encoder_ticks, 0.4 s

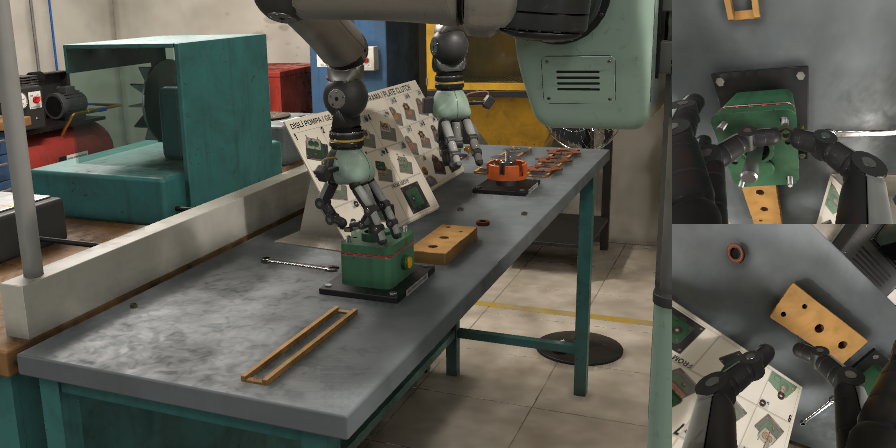R joints 111 74 -118 122 -80 1 8, 406 -381 171, 0 0 -100, -64 77 1, 17, tips 0 -19 145, 23 102 129, 0 16 147, -23 102 130. L joints 96 9 -112 99 -68 2 -9, 465 0 112, 1 1 -100, 99 -15 1, 7, tips 0 15 129, 23 -82 143, 0 -10 131, -23 -84 143. Torso joints 838. Base. Camera -183 1358 511, 43 -87 -25, -90 -44 -4
3308,2886,701,3439,1141,2054,2134,17,0,-19,145,23,102,129,0,16,147,-23,102,130,3139,2148,773,3174,1269,2069,1943,7,0,15,129,23,-82,143,0,-10,131,-23,-84,143,838,0,0,2048

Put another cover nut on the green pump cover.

3308,2887,701,3439,1141,2054,2134,18,0,-19,145,23,102,129,0,17,147,-23,102,130,3128,2145,766,3167,1276,2060,1940,0,0,13,127,23,-82,143,0,-6,127,-23,-83,143,838,0,0,2048
